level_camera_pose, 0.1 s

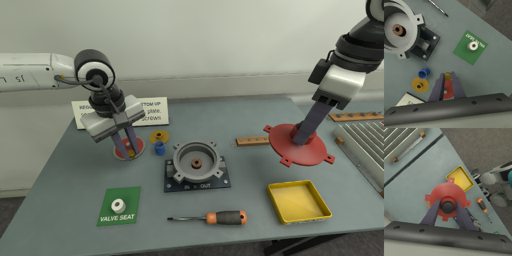R 263 292 271, 0 100 0, -65 0 -76, 47. L -181 411 296, 0 100 0, -71 0 -71, 21. Base. Head 0 46. Camera 489, 0 72 70, 100 0 0
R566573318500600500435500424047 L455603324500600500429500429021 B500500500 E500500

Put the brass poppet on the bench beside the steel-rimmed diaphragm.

R566573318500600500435500424037 L453611324500600500429500429000 E499500
